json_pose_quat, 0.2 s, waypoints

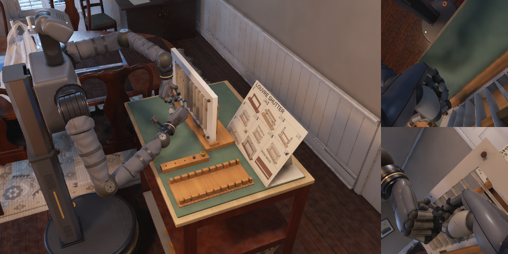R 527 -99 210, 23 97 4, 88 -23 42, 9, tips 15 35 125, 24 58 126, 6 59 126, -10 40 66, -21 39 59. L 537 -79 200, 62 -20 -76, 77 -5 64, 0, tips 18 -37 107, 19 -52 108, 6 -44 65, -10 -42 57, -22 -41 52. Base. Camera 47 -1435 1191, 30 72 -63, 92 -39 -1
{"right": {"position": [0.527, -0.099, 0.210], "rotation": [0.314, -0.437, -0.536, -0.651], "gripper": 0.009, "thumb": [0.015, 0.035, 0.125], "index": [0.024, 0.058, 0.126], "middle": [0.006, 0.059, 0.126], "ring": [-0.010, 0.040, 0.066], "little": [-0.021, 0.039, 0.059]}, "left": {"position": [0.537, -0.079, 0.200], "rotation": [0.297, 0.704, 0.621, 0.177], "gripper": 0.000, "thumb": [0.018, -0.037, 0.107], "index": [0.019, -0.052, 0.108], "middle": [0.006, -0.044, 0.065], "ring": [-0.010, -0.042, 0.057], "little": [-0.022, -0.041, 0.052]}, "base": [0.000, 0.000, 0.000]}

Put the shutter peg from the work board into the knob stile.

{"right": {"gripper": 0.000, "thumb": [0.016, 0.044, 0.122], "index": [0.023, 0.054, 0.124], "middle": [0.006, 0.055, 0.123], "ring": [-0.010, 0.040, 0.063], "little": [-0.020, 0.039, 0.056]}, "left": {"thumb": [0.018, -0.040, 0.105], "index": [0.019, -0.049, 0.106], "middle": [0.006, -0.045, 0.065], "little": [-0.021, -0.040, 0.053]}}
